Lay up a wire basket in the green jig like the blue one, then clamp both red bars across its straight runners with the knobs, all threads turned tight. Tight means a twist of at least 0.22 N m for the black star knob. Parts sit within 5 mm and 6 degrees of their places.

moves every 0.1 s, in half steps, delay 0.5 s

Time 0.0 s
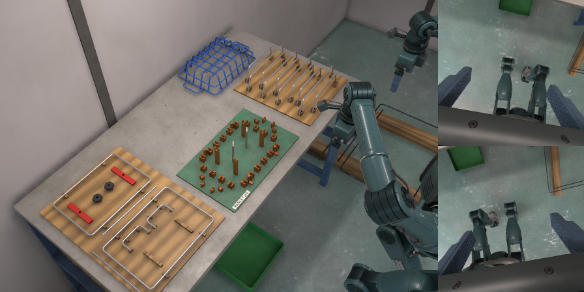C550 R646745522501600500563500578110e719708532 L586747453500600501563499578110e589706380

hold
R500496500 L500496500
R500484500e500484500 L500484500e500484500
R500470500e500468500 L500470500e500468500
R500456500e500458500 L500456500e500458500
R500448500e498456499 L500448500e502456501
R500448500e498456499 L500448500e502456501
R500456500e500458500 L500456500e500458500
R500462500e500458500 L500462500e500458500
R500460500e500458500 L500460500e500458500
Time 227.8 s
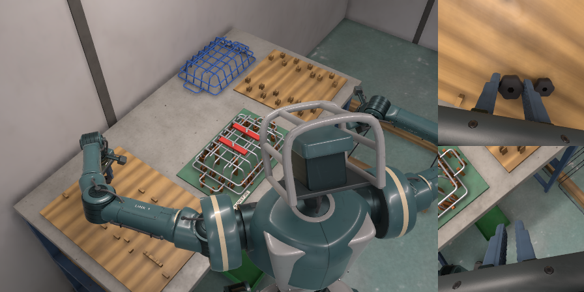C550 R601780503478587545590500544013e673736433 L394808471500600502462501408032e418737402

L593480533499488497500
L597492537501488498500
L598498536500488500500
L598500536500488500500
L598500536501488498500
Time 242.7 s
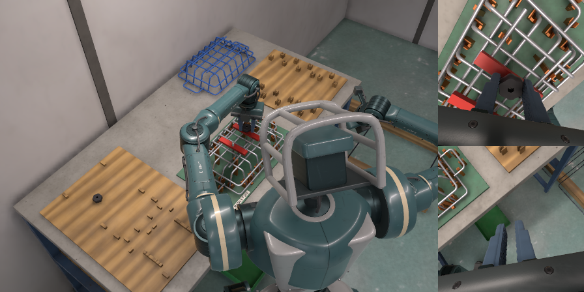C550 R601780503478587545590500544013e673737433 L518794517500600501595500470032e478735454

L500498500500500500510
L500498500500500500509
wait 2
L500502500500476500500
L500502500500432500500
L500500500500400500500
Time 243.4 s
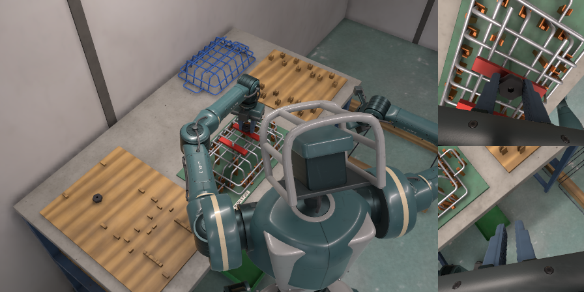C550 R601780503478587545590500544013e673737433 L518794517500600501592500460041e478735454

L500500500500390500500
L498500499500388500500
L498500499500388500500e501492503
L498500499500390500500
L500500500500390500500
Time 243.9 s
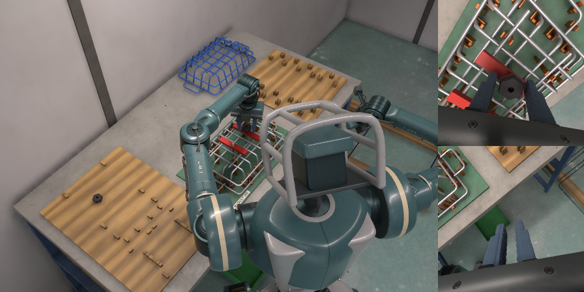C550 R601780503478587545590500544013e673737433 L518794517500600501600500492041e478735454

L500500500500388500500
L500500500500388500500
L501500498502390501500
L501500498502390501500
L500500500500388500500
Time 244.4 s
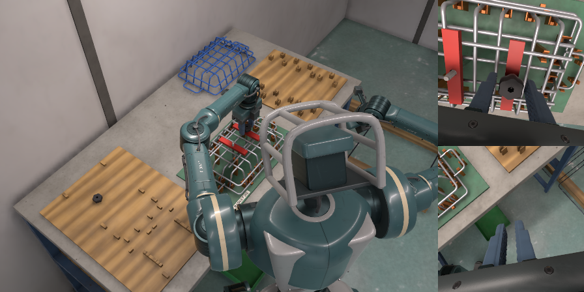C550 R601780503478587545590500544013e673737433 L518794517499600500559500581041e478734454

L500500500500388500500
L501500498500388500500
L501500498500388500500
L500500500500390500500
L500500500502390501500
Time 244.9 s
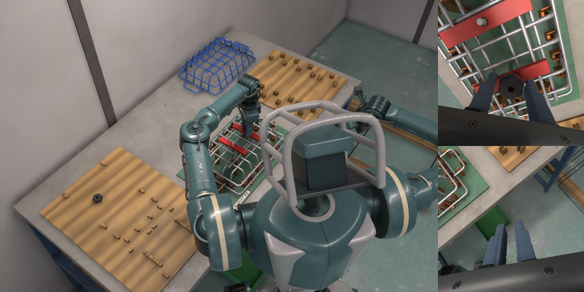C550 R601780503478587545590500544013e673737433 L518794517499600500452499588041e478734454

L500500500502388501500
L500500500500388500500
L502500501500388500500
L502500501500388500500
L502500501500390500500
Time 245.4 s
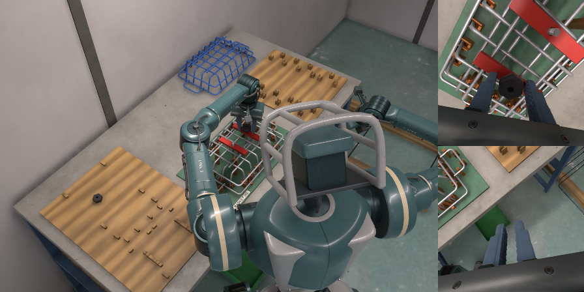C550 R601780503478587545590500544013e673737433 L518794517499600500400499504041e478733454

L500500500500390500500
L500500500500388500500e501488498
L499498502502388501500
L501498503502390501500
L500500500500390500500
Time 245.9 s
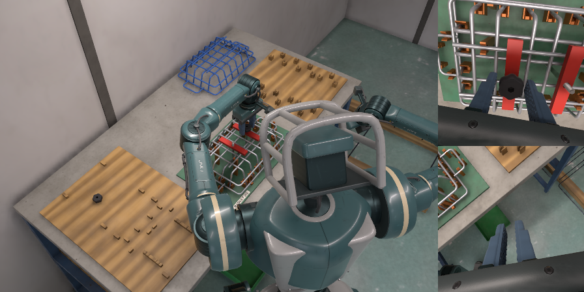C550 R601780503478587545590500544013e673737433 L518794517499600500437500422041e478733454

L500500500500414500500
L500500500500456500500
hold
hold
L500500500500502500460
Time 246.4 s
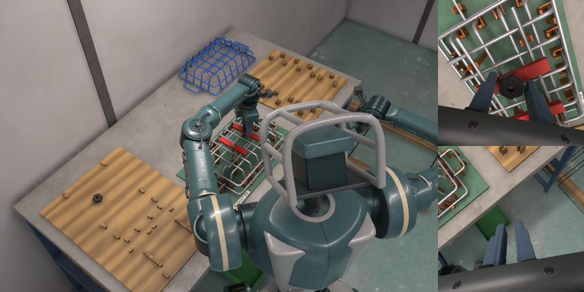C550 R601780503478587545590500544013e673737433 L518794517499600501543501410041e479731454

hold
hold
hold
L500500500500508500500
L500500500500546500500
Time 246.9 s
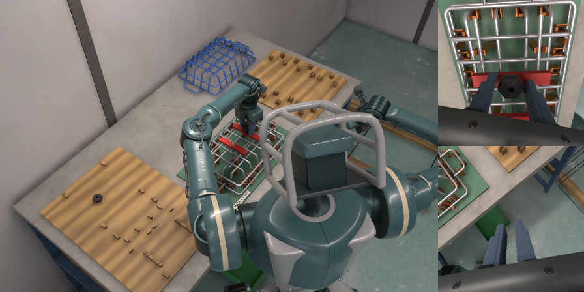C550 R601780503478587545590500544013e673737433 L518794517499600500560501420041e479731454

L500500500500586500500
L500500500500606500500
L500500500500610500500
L498500499498612499500
L498500499498612499500
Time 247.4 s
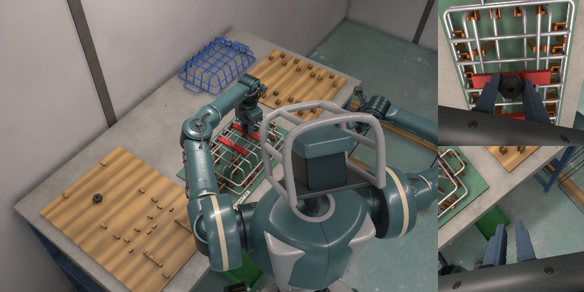C550 R601780503478587545590500544013e673737433 L518794517499600500554501416032e479731454

L498500499500612500500
L498500499500610500500
L498500499499610502500
L498500499499612502500
L498500499499612502500
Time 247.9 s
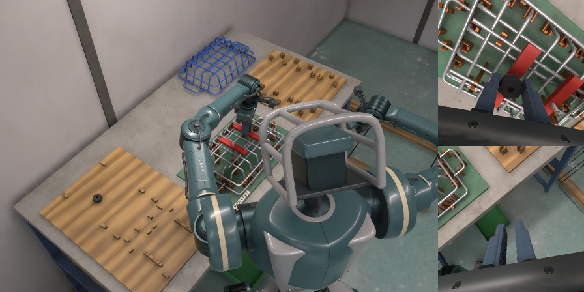C550 R601780503478587545590500544013e673737433 L518794517500600501451500413032e478732454

L497500501499612502500
L497500501499612502500
L497500501499612502500
L499500502499612502500
L499500502499612502500
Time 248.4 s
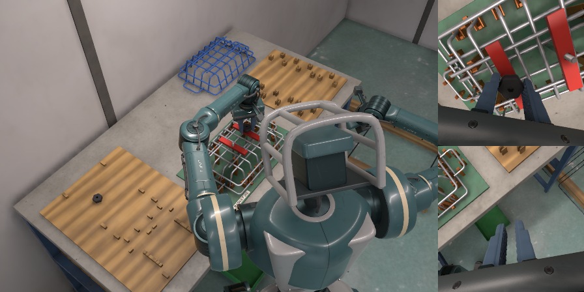C550 R601780503478587545590500544013e673737433 L518794517500600501401500486032e477733454

L499500502500610500500
L499500502500612500500
L499500502500612500500
L499498502500612500500
L499498502500612500500
